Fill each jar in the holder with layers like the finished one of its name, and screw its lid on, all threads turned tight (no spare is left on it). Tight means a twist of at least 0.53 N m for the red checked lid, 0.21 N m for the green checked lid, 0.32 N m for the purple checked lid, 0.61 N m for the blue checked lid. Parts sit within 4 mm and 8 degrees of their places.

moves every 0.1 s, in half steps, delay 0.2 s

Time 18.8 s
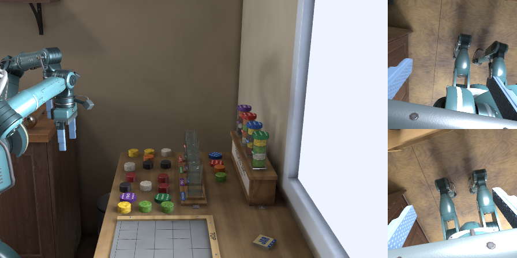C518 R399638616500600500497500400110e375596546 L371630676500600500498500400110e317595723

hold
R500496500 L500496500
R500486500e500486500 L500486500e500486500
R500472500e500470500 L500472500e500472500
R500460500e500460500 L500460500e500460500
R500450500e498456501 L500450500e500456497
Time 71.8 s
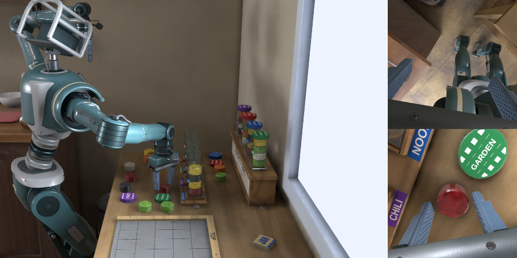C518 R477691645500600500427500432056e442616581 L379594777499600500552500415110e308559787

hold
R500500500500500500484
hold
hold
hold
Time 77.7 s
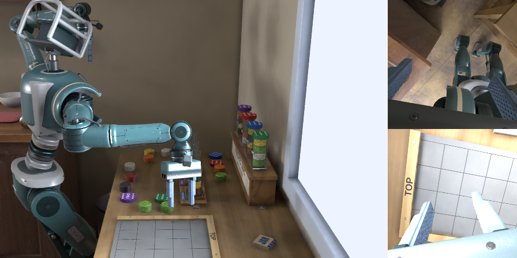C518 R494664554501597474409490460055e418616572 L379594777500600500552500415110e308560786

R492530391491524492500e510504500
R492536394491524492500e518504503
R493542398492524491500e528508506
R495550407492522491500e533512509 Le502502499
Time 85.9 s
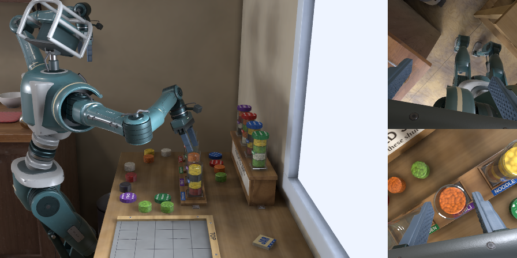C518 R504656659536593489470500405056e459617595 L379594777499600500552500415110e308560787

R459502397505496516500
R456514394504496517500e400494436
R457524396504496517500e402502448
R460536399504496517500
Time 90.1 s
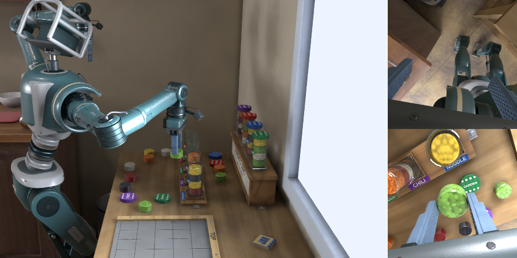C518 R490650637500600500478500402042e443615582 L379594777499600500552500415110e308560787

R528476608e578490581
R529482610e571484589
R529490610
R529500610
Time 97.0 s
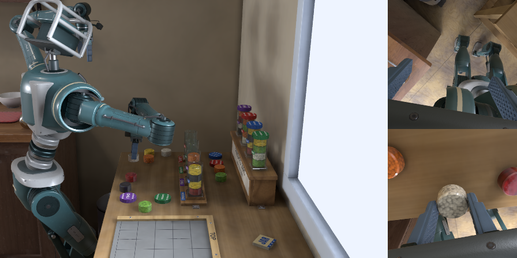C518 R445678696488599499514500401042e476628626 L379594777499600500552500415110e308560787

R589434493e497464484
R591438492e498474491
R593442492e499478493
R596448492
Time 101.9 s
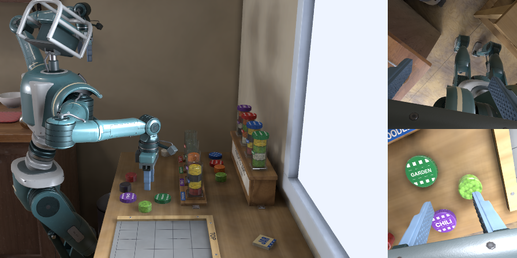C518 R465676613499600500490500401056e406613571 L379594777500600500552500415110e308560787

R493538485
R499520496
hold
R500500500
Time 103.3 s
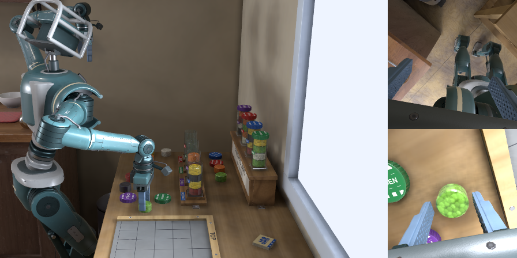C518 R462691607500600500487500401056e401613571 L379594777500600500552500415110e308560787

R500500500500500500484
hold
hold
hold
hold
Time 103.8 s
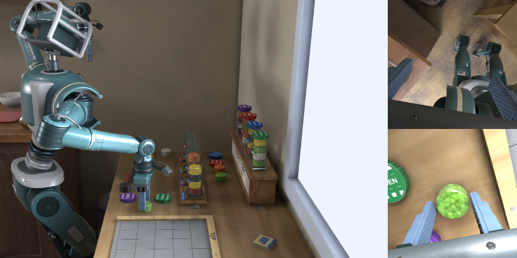C518 R462691607500600500487500401046e401612571 L379594777499600500552500415110e308560787

hold
R503488503
R505468509
R511448527e513504500
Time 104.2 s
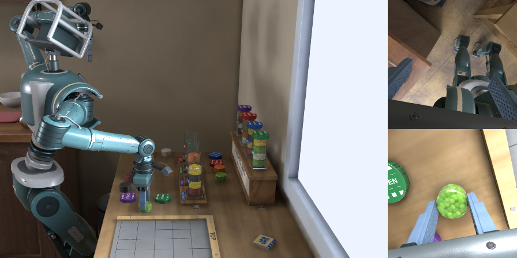C518 R462691607500600500487500401042e401612571 L379594777499600500552500415110e308560787

R522434549e537512501
R534430568e568512505
R537432578498500501500e586510508
R539436584e599508515
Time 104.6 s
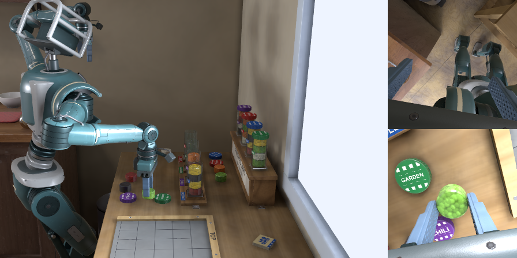C518 R466679614500600500487500401042e404613571 L379594777499600500552500415110e308559787

R542442587
R544446587
R543448589
R543450589
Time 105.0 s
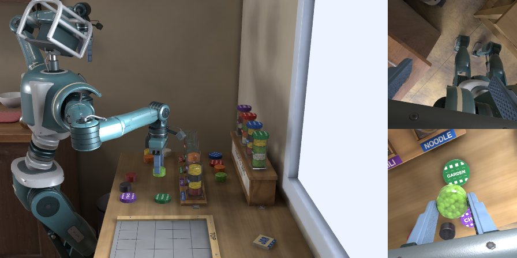C518 R475666632500600500487500401042e424615573 L379594777500600500552500415110e308560787

R544452590
R545454592
R544456593
R544458593499500498500e582486583
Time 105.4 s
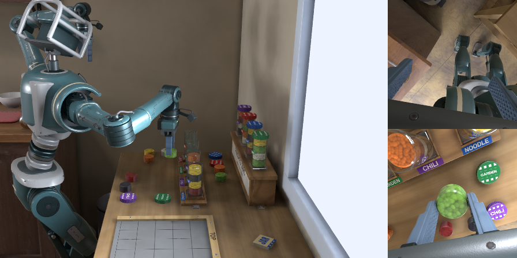C518 R484656651500600500487500401042e446615584 L379594777500600500552500415110e308560787

R545462595e575480591
R549468596
R548480598
R544498590
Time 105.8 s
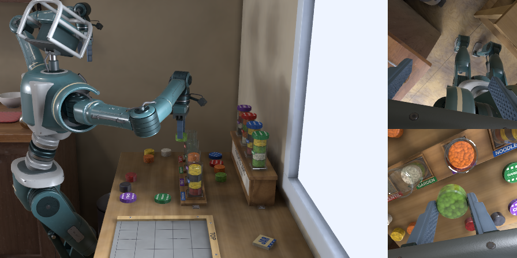C518 R494647671500600499487499401042e465613602 L379594777500600500552500415110e308560786

R536520574
R525536547
R513540523
R505530509
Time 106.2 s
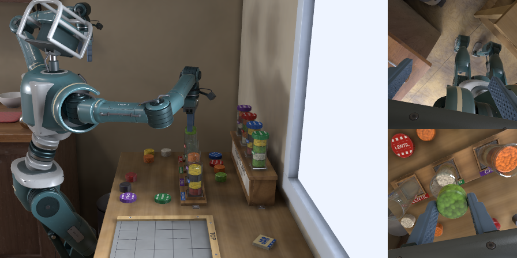C518 R502648689500600499487499401042e474611620 L379594777500600500552500415110e309560786

hold
R500504500
hold
hold
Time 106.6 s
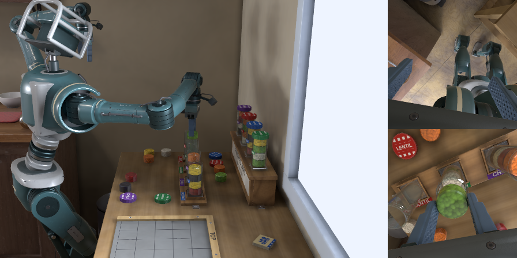C518 R503654690500600500487500401042e476613622 L379594777499600500552500415110e309560786

hold
R498512501
R498526501
R498530501
R500524500
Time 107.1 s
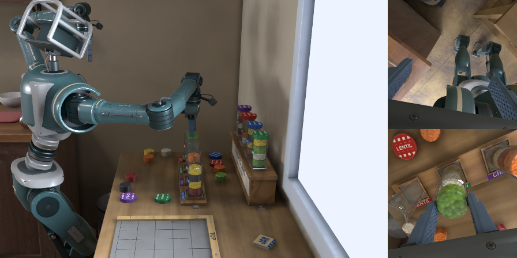C518 R503654690500600500487500401042e475614622 L379594777499600500552500415110e309560786

R500512500
hold
hold
R500500500500500500514
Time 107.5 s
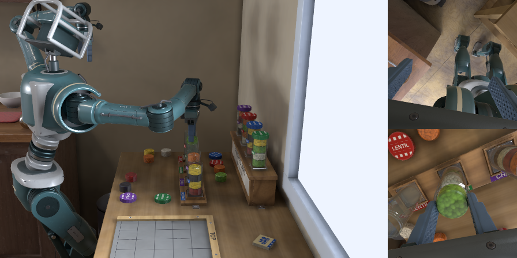C518 R503659691500600500487500401042e475616622 L379594777499600500552500415110e309560786

hold
hold
hold
R500498500
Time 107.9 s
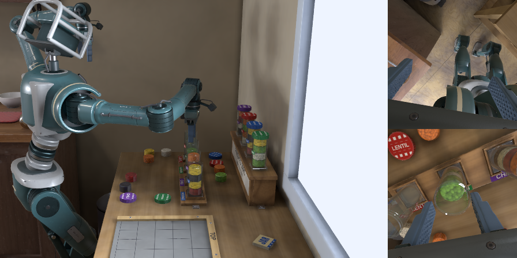C518 R503659691500600500487500401056e475616621 L379594777499600500552500415110e309560786

R495482504
R487466513
R468468531500496500500
R449480548500494500500
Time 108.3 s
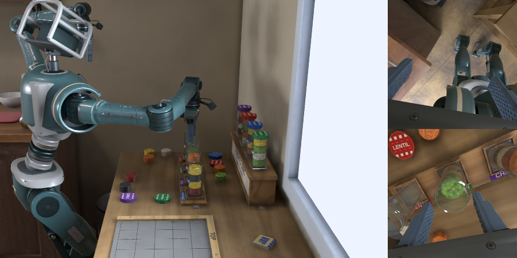C518 R502657691500600500487500401056e475615622 L380594777499600500552500415110e309560786

R435500563500494500500
R428514570500494500500
R425528573500492503500e513502554
R427534572500492503500
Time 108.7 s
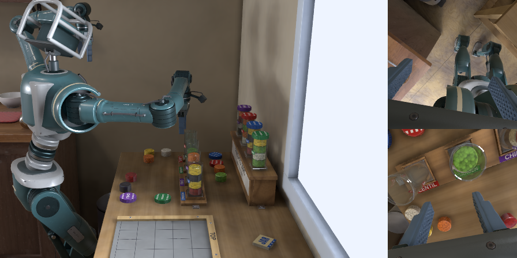C518 R491654702501600500490500400056e477614628 L379594777499600500552500415110e309560786

R428538570500494500500
R430542569500494500500
R431544568501492502500
R433548567501492502500
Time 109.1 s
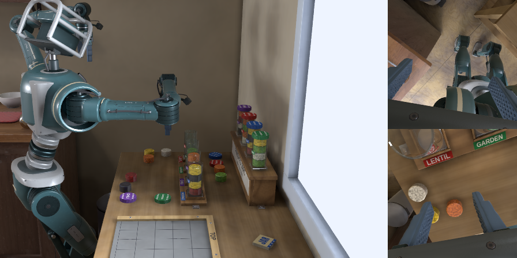C518 R476661717500600499495499400056e480615641 L379594777499600500552500415110e308559787

R436556564500494500500
R442560559500494500500
R452564549502494499500
R466562535503494500500
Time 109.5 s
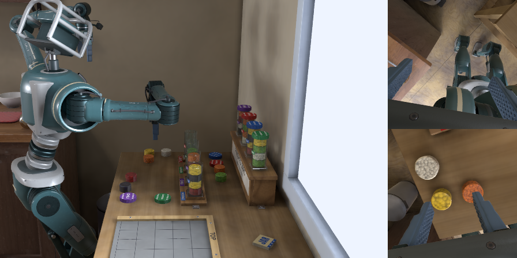C518 R462672731500600499500499400056e480620656 L379594777499600500552500415110e308559787

R479552519
R491536508
R497520503
hold
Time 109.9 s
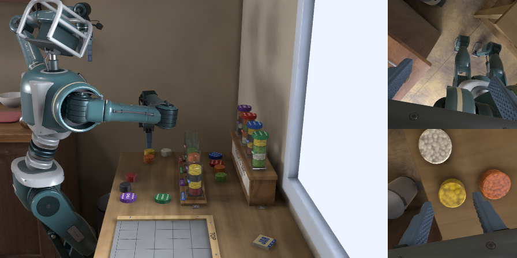C518 R456684737500600500504500400056e477626665 L379594777499600500552500415110e308559787

hold
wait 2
R502510499
R503522500
R502528499
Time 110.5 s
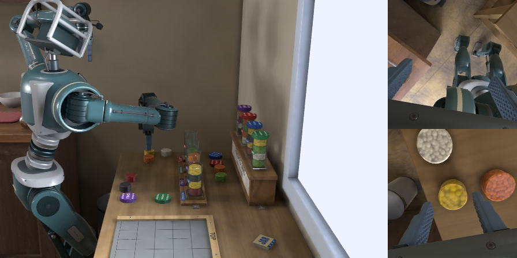C518 R455686737500600500504500400056e477628665 L379594777499600500552500415110e308559787

R500524500
R500514500
hold
R500500500
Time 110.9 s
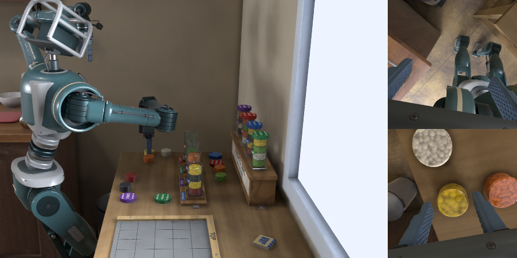C518 R456691737500600500504500400056e477630665 L379594777499600500552500415110e308559787

hold
R500500500500500500484
hold
hold
hold
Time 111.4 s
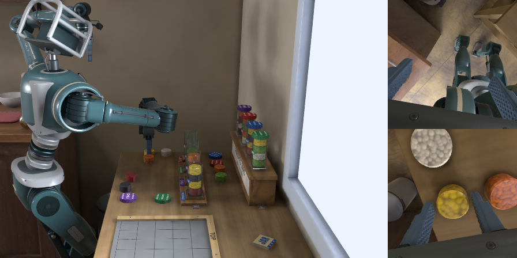C518 R456691737500600500504500400049e477630665 L379594777499600500552500415110e308559787

R502496499
R505478496
R508454491
R521432478
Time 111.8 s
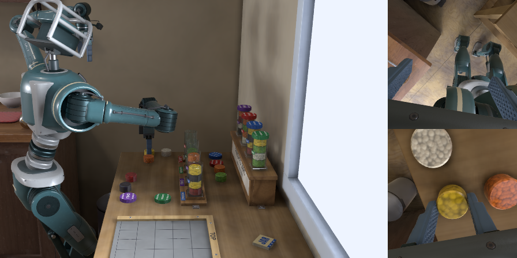C518 R456691737500600500504500400042e477630665 L379594777499600500552500415110e308559787

R537418463
R551418452
R557424444499498498500
R562430440
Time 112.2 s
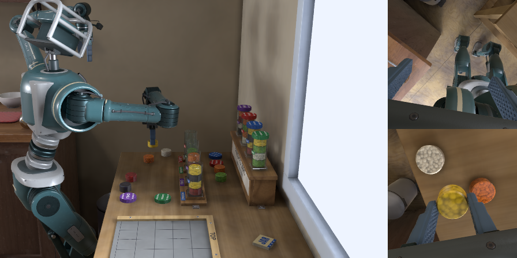C518 R461676732500600501504501400042e479624660 L379594777499600500552500415110e308559787

R565436437
R570440434
R570444431
R570446431
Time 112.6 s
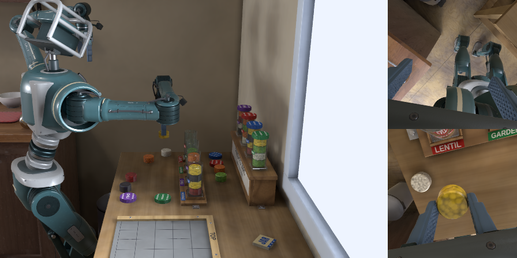C518 R475662719500600500505500400042e480617646 L379594777500600500552500415110e308559787

R572452430
R575458430
R575468430
R565488437e489494460
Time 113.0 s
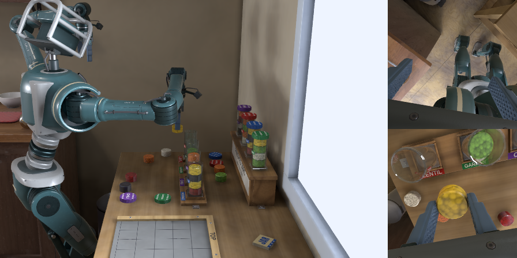C518 R490651704500600500505500400042e478612633 L379594777500600500552500415110e308559787

R554510449e491498469
R533526468
R514530486
R503522497
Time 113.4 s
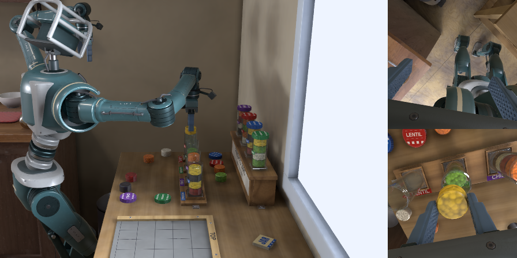C518 R502650692500600500505500400042e476611624 L379594777500600500552500415110e308560787

R500510500
hold
R500500500
R500500500
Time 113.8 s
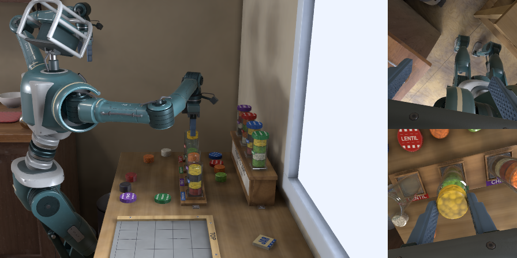C518 R503653691500600500505500400042e476613622 L379594777500600500552500415110e308560787

R500514500
R500528500
R500532500
R500524500
R500512500
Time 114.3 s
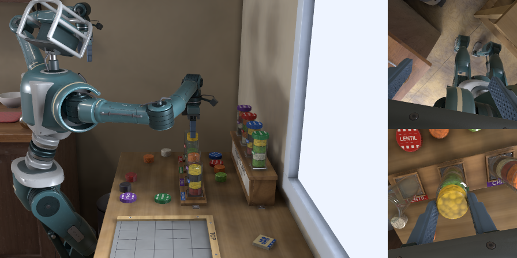C518 R503656691500600500505500400042e476614622 L379594777499600500552500415110e308560787

R499504498
hold
hold
R500500500500500500514
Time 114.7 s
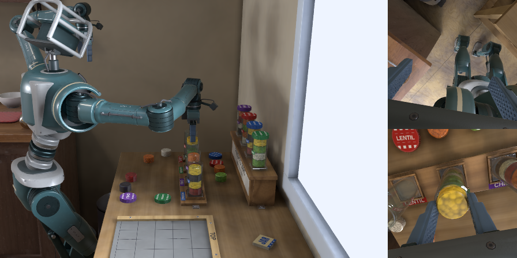C518 R503659690500600500505500400042e475615622 L379594777499600500552500415110e308560787

hold
hold
hold
R498498501
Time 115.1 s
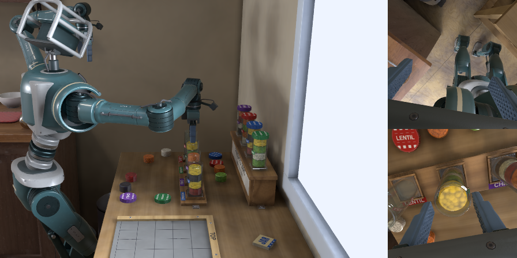C518 R503659690500600500505500400056e475615622 L379594777499600500552500415110e308560787

R495482509
R488466523
R472466548
R455478575
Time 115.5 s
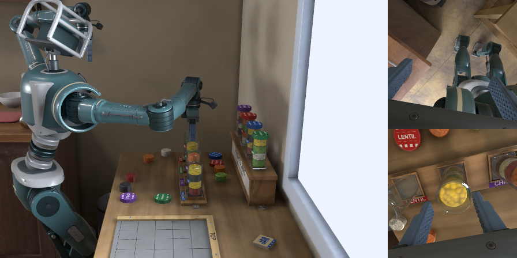C518 R503657692500600500505500400056e476615622 L379594777499600500552500415110e308560787

R444496591
R444508596
R444520596
R444528593e506504585
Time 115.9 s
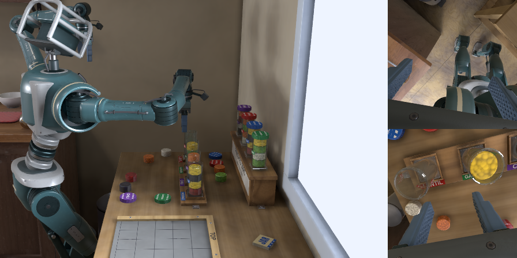C518 R493654707500600500505500400056e479613633 L379594777499600500552500415110e308560787

R446540589e501508578
R451550586
R456568573
R463582563
